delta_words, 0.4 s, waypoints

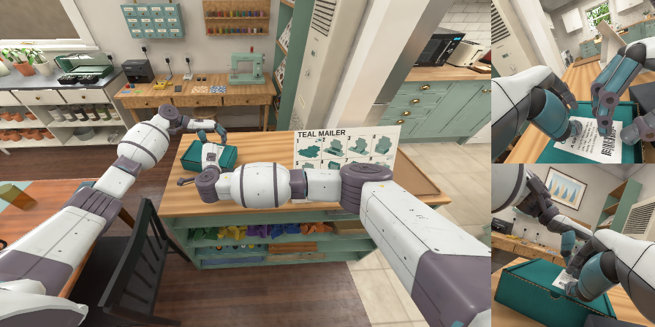R -165 559 587, -19 74 65, 13 -64 76, 15, tips 22 40 154, 33 76 155, 9 75 155. L -131 561 671, 44 89 -12, -86 38 -34, 25, tips 22 -35 153, 30 -81 155, 6 -81 154. Base. Head 6 46. Camera 660, 0 72 70, 100 0 0

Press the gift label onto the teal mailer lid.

R right 1 up 4 away 1 tipaway 0 open 1t500500500i500501500 L left 8 up 6 tipaway 0 open 12t498511502i500500501m500500500 B500500500
